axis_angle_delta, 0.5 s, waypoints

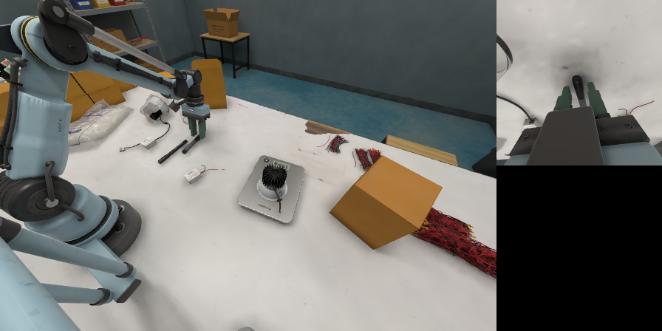R 423 61 26, -22 -3 -97, 12 -99 0, 33. Camera 66 -400 463, 55 34 -76, 52 -85 0

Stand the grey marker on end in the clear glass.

position: -0.1 0.0 -1.0
